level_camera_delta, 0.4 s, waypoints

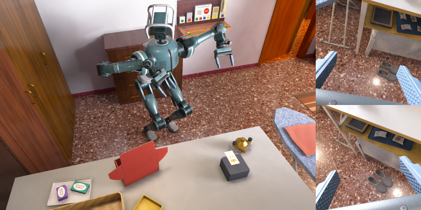R 32 826 1059, 57 71 -42, -59 0 -81, 95. L 441 826 1330, 17 70 -69, -97 0 -24, 95. Base. Camera 1836, -3 66 75, 100 5 0

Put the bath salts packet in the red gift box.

R500500500 B505488497
